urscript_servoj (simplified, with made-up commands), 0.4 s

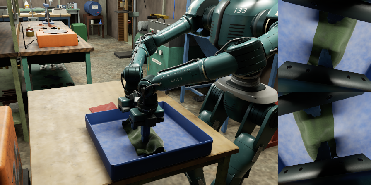R joints 64 12 -82 69 68 -79 -31, 507 -23 30, 0 8 -100, 100 -6 0, 0. L joints 82 18 -111 73 92 -61 -39, 513 74 29, 0 -8 -100, -100 8 -1, 0. Torso joints 438. Base. Camera 891 757 518, -43 -83 -37, -89 45 2
right: servoj([1.1216, 0.2166, -1.4337, 1.2060, 1.1903, -1.3829, -0.5328])
right: rq_move(255)
left: servoj([1.4306, 0.3148, -1.9451, 1.2755, 1.6113, -1.0619, -0.6870])
left: rq_move(255)
set_torso([0.438])
set_base([0.000, 0.000, 0.0000])

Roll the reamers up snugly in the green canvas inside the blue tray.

right: servoj([1.1216, 0.2144, -1.4329, 1.2046, 1.1931, -1.3863, -0.5333])
right: rq_move(253)
left: servoj([1.4318, 0.3156, -1.9428, 1.2767, 1.6140, -1.0668, -0.6883])
set_base([0.000, 0.000, 0.0001])
